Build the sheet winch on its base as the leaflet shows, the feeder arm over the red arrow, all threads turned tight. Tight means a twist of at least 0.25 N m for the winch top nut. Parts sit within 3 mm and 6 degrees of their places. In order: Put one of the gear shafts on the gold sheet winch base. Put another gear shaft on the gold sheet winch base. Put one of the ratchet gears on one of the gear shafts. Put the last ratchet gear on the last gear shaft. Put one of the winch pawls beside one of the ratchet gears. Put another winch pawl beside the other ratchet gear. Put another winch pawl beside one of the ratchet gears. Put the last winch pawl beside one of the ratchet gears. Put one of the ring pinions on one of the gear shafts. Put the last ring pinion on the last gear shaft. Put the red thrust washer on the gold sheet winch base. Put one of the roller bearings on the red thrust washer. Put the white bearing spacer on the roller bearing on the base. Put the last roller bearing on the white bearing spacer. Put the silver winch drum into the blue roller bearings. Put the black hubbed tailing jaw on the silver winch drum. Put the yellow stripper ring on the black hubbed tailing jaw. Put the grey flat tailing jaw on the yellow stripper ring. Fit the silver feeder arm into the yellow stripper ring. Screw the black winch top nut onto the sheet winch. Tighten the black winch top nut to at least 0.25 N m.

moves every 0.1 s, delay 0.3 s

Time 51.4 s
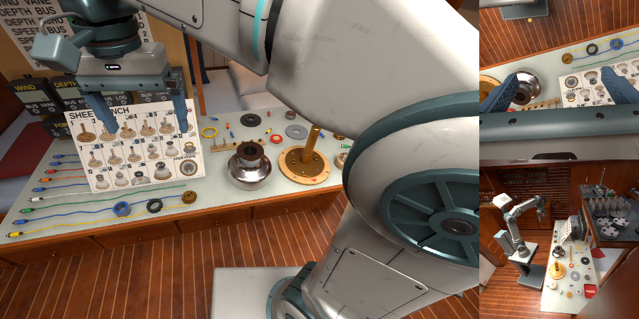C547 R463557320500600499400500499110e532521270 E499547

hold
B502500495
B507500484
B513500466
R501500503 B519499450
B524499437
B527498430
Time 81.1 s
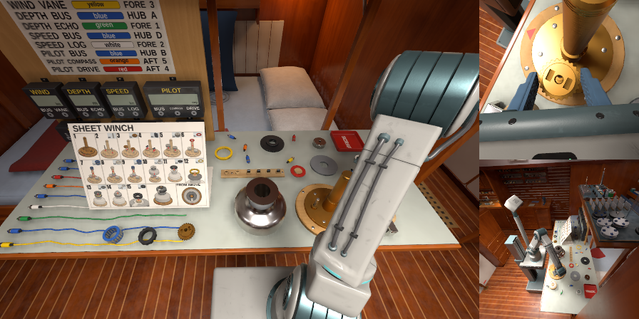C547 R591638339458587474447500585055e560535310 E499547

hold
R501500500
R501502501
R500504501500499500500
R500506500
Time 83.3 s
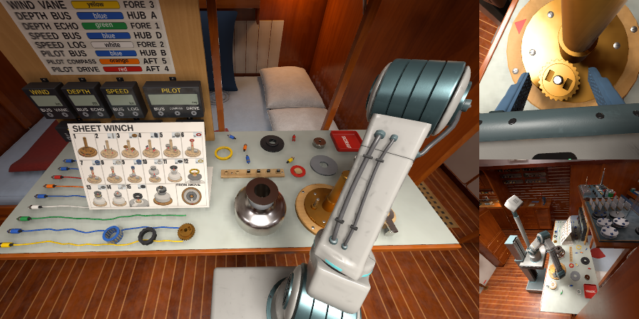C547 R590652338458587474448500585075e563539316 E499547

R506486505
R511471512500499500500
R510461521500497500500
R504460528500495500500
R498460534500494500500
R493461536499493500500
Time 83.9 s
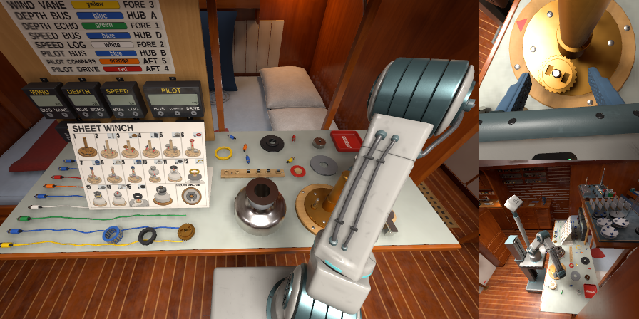C547 R592646341458587474447500585075e563538315 E499547

R484463534499491501500
R473467530500491501500
R460476519500490500500
R451485507500491500500
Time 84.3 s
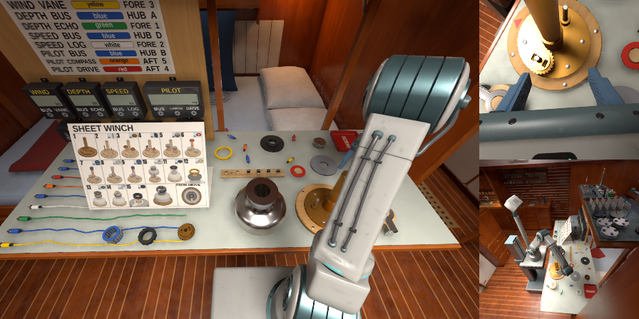C547 R592630354460587470440500580075e560538315 E499547

R447493498500491500500
R446497493500492500500
R446499491500493501500
R446500491500493501500
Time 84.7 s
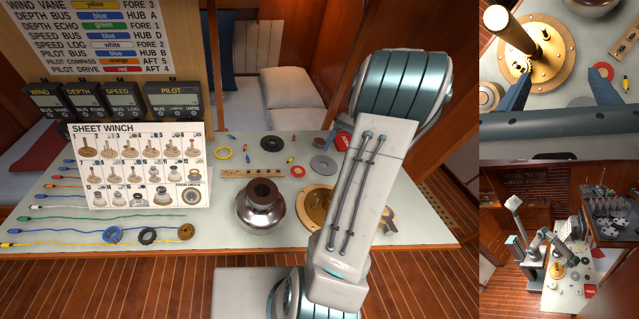C547 R577619362465587465430500571075e553535314 E499547

R446500491500493500500
R446500491500493500500
R446499491500492500500
R447500491500492501500
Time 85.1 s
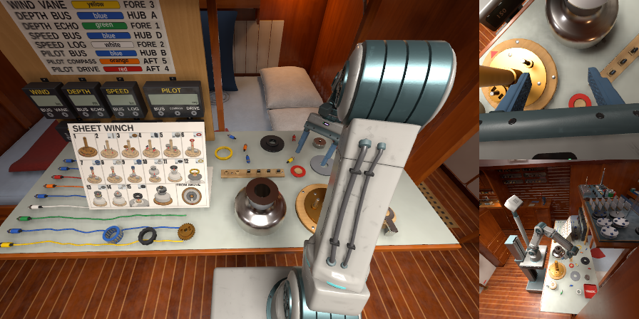C547 R554618359468587461422500563075e544530307 E499547

R447500491500493501500
R446500491500493500500
R446499491500493500500
R446500491500493500500
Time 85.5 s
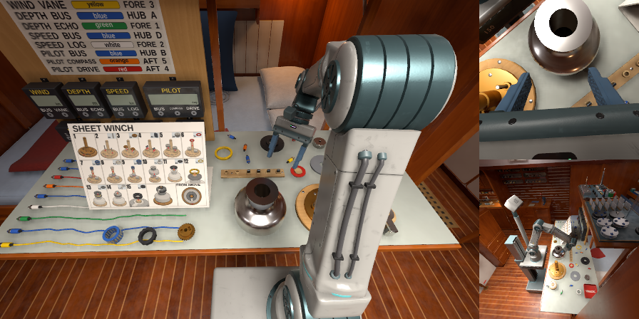C547 R532618355473587458416500554075e538528301 E499547

R447501491500493501500
R447503489500492501500
R449507485500492500500
R451511481500492500500
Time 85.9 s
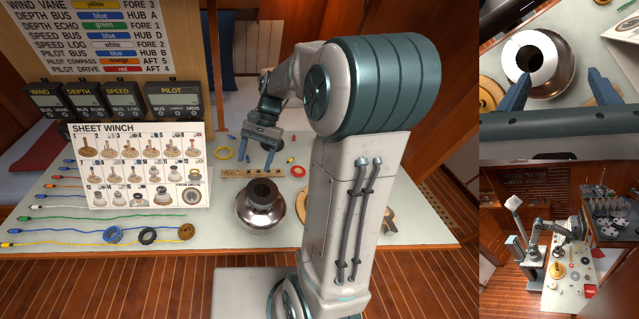C547 R509618352478587455411500545075e532527299 E499547

R454517477500492501500
R458522475500492501500
R463526472500492500500
R467529469500492500500
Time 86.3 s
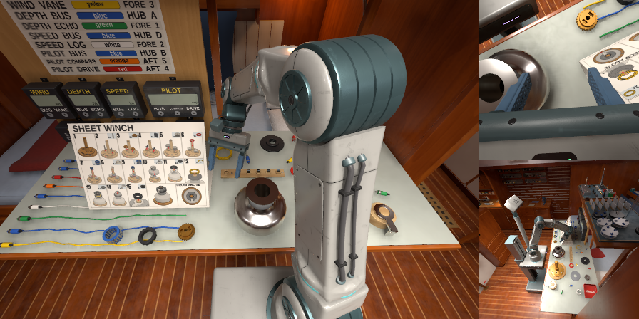C547 R487621346483587453406501534075e526528300 E499547

R471532467500493501500
R473533466500493501500e480507502
R475532468500493500500
R478531472500494500500
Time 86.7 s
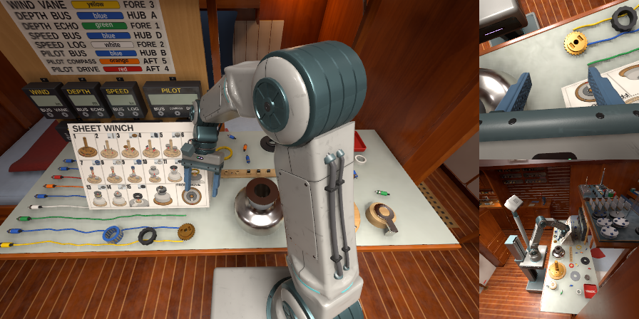C547 R471632334489587451403501523075e519531302 E499547

R485529482500496500500
R493525491
R498514497
R500505499
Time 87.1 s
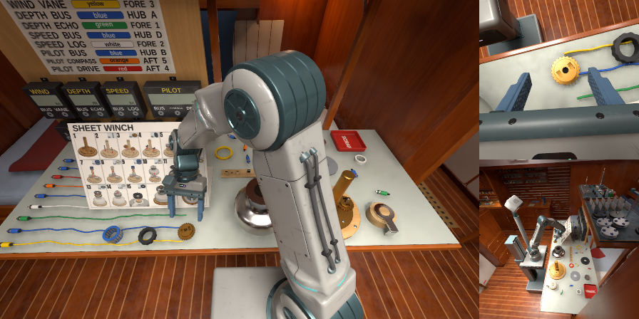C547 R461645321494586450401501513075e510534304 E499547

hold
R500500500
R500501500
R500509500
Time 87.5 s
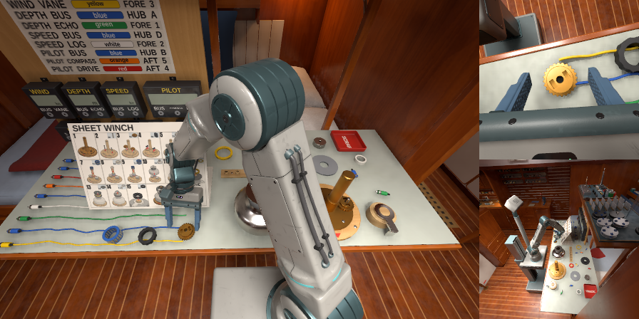C547 R459652318495586450401501511075e507537307 E499547

R500518500
R500521500
R500518500
R500510500
